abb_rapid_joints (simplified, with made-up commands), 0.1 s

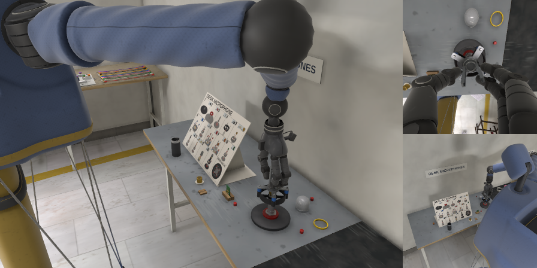R joints 102 65 -125 111 -67 -6 -121, 631 -497 172, 1 -4 -100, -26 -97 4, 36, tips 0 -31 177, 15 32 178, -15 24 178. Torso joints 871. Base. Camera -54 -1106 797, 49 74 -45, 82 -57 -3
MoveAbsJ [102.2,65.2,-125.0,111.1,-67.2,-5.9,-121.3], v10, fine, tool0;
g_MoveTo 36.4;
Set_thumb [0.0,-30.5,176.8];
Set_index [15.2,32.4,178.3];
Set_middle [-15.2,24.4,177.6];
Set_torso [871.1];
Set_base [0.0,0.0,0.0];

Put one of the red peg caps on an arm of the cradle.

MoveAbsJ [102.6,65.4,-124.8,111.3,-67.7,-5.6,-121.2], v20, fine, tool0;
g_MoveTo 35.6;
Set_thumb [0.0,-30.2,176.9];
Set_index [15.2,28.7,178.4];
Set_middle [-15.2,28.1,178.1];
